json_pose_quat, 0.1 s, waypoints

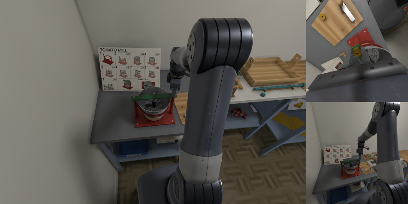R 506 -85 211, 0 0 -100, -91 41 0, 26. Base. Head -12 51. Camera 16 137 777, 62 -13 -78, -21 -98 0
{"arm": {"position": [0.506, -0.085, 0.211], "rotation": [0.003, 0.545, -0.838, 0.000], "gripper": 0.026}, "base": [0.000, 0.000, 0.000], "head": [-0.213, 0.889]}

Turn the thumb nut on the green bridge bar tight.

{"arm": {"position": [0.505, -0.085, 0.210], "rotation": [0.003, 0.549, -0.836, -0.001], "gripper": 0.000}, "base": [0.001, 0.001, 0.000], "head": [-0.211, 0.889]}
